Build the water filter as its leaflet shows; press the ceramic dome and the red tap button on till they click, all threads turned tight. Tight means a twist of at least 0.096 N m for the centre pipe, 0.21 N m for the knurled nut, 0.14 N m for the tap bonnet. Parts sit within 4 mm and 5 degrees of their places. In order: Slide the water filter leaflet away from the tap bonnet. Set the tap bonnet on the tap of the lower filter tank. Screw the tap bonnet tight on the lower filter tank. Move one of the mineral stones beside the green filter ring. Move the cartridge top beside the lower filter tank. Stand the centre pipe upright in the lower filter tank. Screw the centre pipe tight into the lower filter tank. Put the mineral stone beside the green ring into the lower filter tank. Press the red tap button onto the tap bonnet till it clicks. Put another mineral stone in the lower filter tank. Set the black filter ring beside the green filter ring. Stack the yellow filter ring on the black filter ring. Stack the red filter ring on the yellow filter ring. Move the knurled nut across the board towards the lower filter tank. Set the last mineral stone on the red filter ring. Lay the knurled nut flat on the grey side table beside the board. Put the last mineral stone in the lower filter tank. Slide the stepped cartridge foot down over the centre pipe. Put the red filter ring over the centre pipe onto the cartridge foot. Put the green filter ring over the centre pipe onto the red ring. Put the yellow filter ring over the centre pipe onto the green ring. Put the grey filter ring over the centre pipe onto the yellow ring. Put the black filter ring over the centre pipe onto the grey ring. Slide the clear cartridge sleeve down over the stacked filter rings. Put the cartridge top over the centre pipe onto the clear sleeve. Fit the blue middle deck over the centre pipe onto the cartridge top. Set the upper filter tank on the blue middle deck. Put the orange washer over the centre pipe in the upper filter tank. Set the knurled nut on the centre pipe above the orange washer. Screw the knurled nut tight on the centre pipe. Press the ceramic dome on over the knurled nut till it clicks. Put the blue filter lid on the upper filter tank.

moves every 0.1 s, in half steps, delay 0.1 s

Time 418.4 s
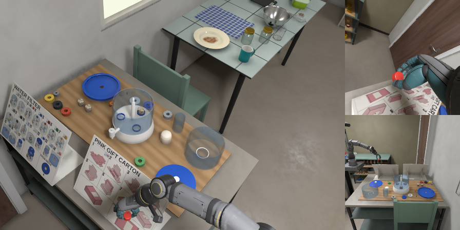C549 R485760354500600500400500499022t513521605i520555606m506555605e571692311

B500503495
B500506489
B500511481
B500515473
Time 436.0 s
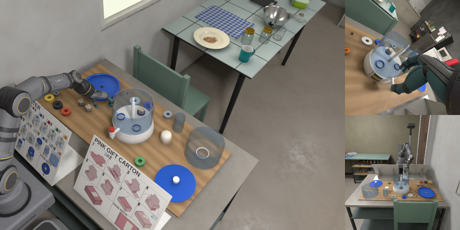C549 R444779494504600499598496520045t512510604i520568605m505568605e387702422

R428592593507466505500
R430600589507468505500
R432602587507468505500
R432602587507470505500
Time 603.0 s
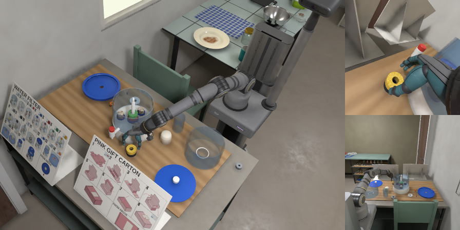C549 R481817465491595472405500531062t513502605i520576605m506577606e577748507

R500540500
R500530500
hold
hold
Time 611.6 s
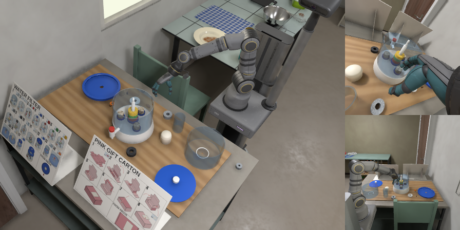C549 R516785526507596474403500475061t513503605i520576606m506577606e608708548

R534636518500476500500
R530626517500480500500
R526612513500482500500
R520588512500486500500
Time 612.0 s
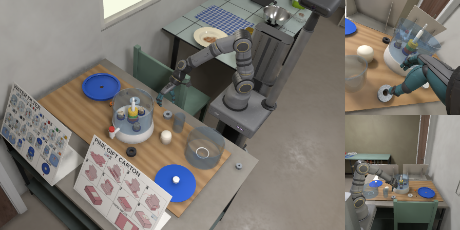C549 R522804529510596475407500463061t513503605i520576606m506577606e599710549

R515566508500488500500
R509540505
hold
R502508500
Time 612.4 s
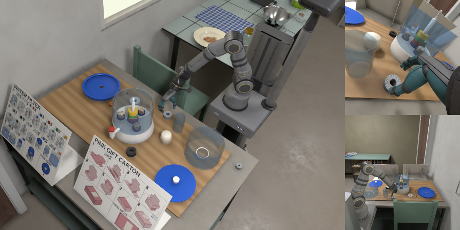C549 R525818531512596476410500456061t513503605i520576606m506577606e591714550

hold
hold
hold
R500510500502500502500
R500520500
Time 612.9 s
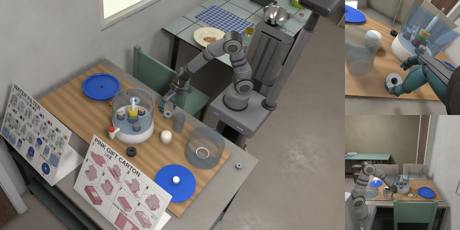C549 R526819531513596476411500455061t513503605i520576606m506577606e591714550

R500532500
R500538500
R500542500
R500542500
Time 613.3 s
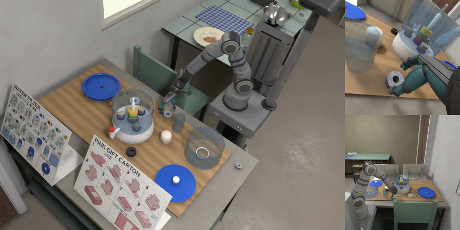C549 R526823531512596477411500455061t513503605i520576606m506577606e588716550

R500530498
hold
R500506500
R500502500
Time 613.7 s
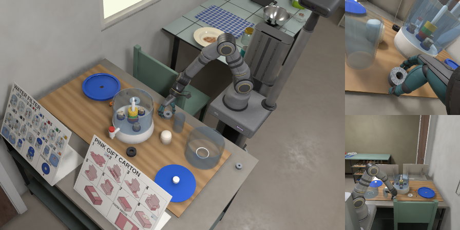C549 R526828531512596477411500455061t513503605i520576606m506577606e584718551

hold
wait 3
Rt500503500i500496500m500495500
hold
Rt500504500i500496500m500495500
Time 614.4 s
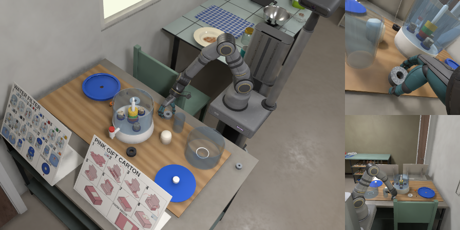C549 R526829531512597477411500455060t513503605i520575606m506576606e584718551

Rt500503500i500496500m500495500
Rt499503500i500496500m500495500
Rt499503500i500495500m500495500
Rt500503500i500495500m500494500
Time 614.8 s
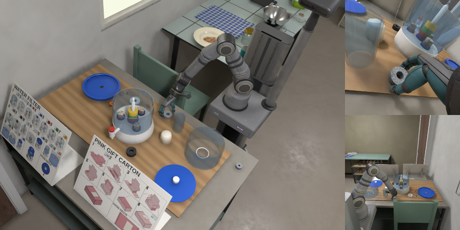C549 R526829531512597477411500455051t513507605i520570606m505570606e584718551

Rt500503500i500495500m500494500
Rt500501500i500499500m500499500
Rt500506500i500499500m500498499
Rt501511499i500497499m500497498
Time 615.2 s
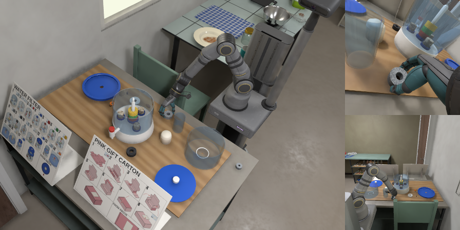C549 R526829531512597477411500455046t513507605i520566606m505566606e584718551

Rt501512499i500496499m500495498
Rt500512499i499494499m500494498
Rm500493499
hold
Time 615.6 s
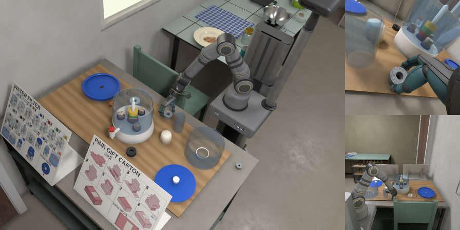C549 R526829531512597477411500455044t513509605i520566605m506566605e584718551

hold
R498480500
R498458498
R491426495
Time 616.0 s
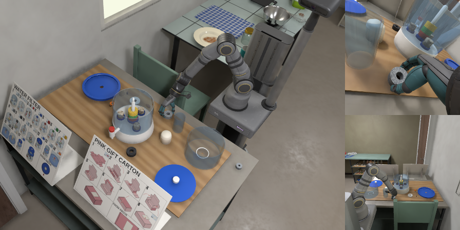C549 R526828531512597477411500455044t513509605i520566605m506565605e584718551

R485402492500502500500
R476382487
R472370485
R470362483500504498500
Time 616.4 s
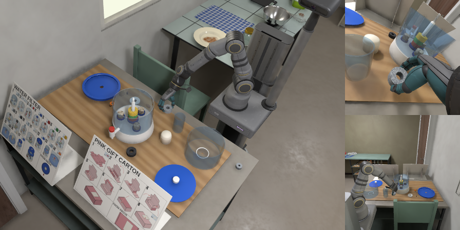C549 R523813530511597477410500456044t513509605i520566605m506565605e593713549

R466360484
R462360482500506498500
R455366479
R438382469500508500500
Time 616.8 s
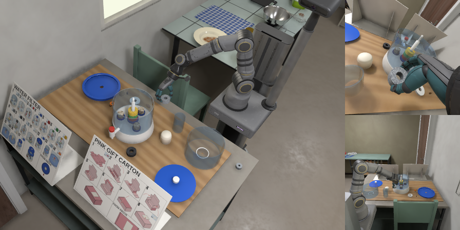C549 R518791527511596476410500457044t513509605i520566605m506565605e603709548

R417402460500510500500
R397424450500512498500
R385440443500512498500
R380450438500514498500
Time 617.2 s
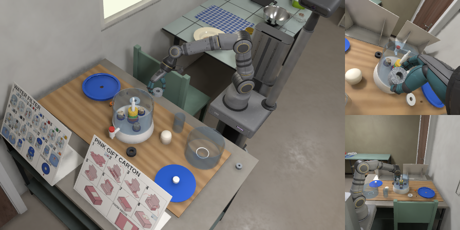C549 R505776521511596476408501462044t513509605i520566605m506565605e600710547

R378458438500514500500
R387470443498512500500
R399482449498510502500
R425502461498508502500
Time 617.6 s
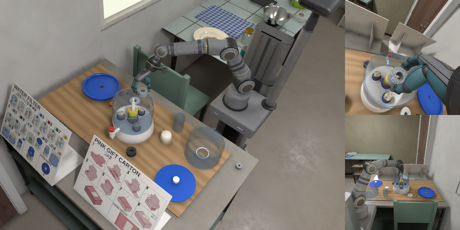C549 R487769512510596475405502468044t513509605i520566605m506565605e585718541

R448516472
R472518485
hold
R496504498500502500500
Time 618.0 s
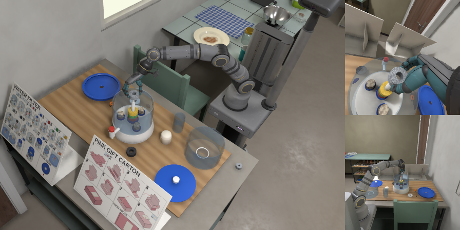C549 R478771508509596475404501471044t513509605i520566605m506565605e577725538

hold
hold
hold
R500514500500500502500
R500530498
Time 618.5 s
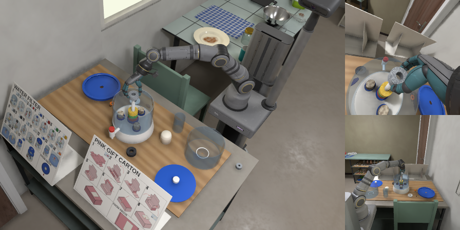C549 R478771508509596475404502471044t513509605i520566605m506565605e576726538

R500542498
R500548498
R500546500
R500544500
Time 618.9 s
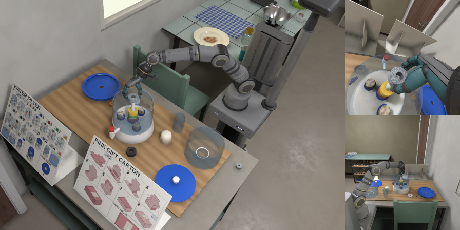C549 R478777508508596475404501471044t513509605i520566605m506565605e576726538

R500550500
R500558500
R500562500
R500558498
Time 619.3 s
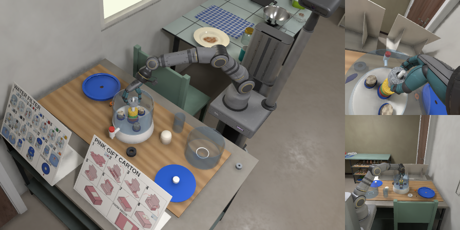C549 R478783508508596475404501471044t513509605i520566605m506565605e575727538

R500546498
R500534500
R500526500
R500520500
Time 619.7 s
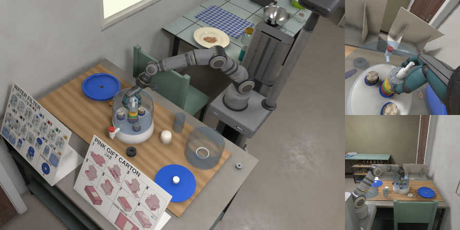C549 R478793508508596475404501471044t513509605i520566605m506565605e574728538

hold
hold
R500502500
hold
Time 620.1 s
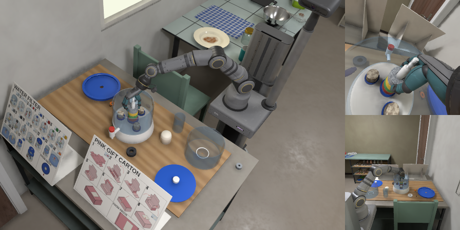C549 R478795508508596475404501471044t513509605i520566605m506565605e573729538

hold
R500500500500502500500t500506500i500497500m500497500
Rt500501500i500500501m500499500
Rt500499500i500501500m500501500
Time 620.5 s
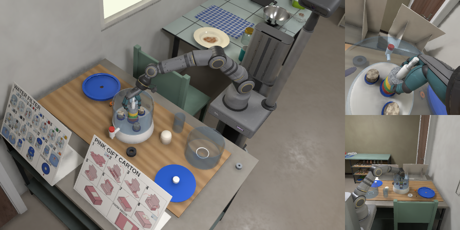C549 R478795508508596475404501472045t513508605i520566605m506566606e573729538

R500496500t500499500i500502500m500502500
R500480500t500498500i500502500m500502500
R500456498500498500500t500497500i500503500m500503500
R501426492502500502500t500493500i500508500m500509500
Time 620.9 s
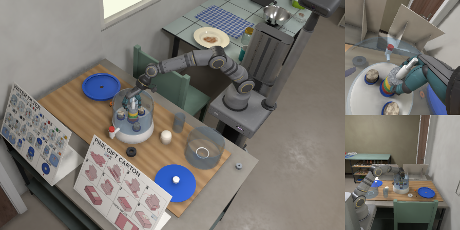C549 R478795508508596475404501472048t512507605i520568606m506568606e573728538

R501408478504502504500t500496500
R505414441509510507500
R508438398516518512500
R513460368520524516500t500501500
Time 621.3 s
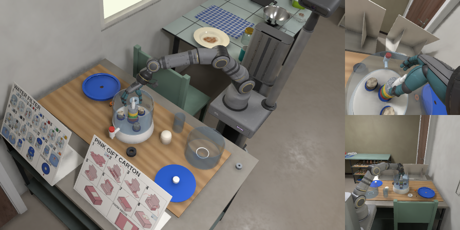C549 R478782503506597477403500474061t512502605i520576606m506576606e576726536

R513478353522528518500
R512512364520526518500
R512552380518522514500
R509594406515516510500
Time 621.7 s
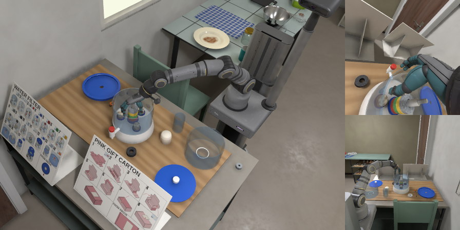C549 R479779482495599488401494488061t512503605i520576606m506576606e581728522

R505620427513512509500
R503636443511510507500
R505640453509508505500
R505632461507508505500
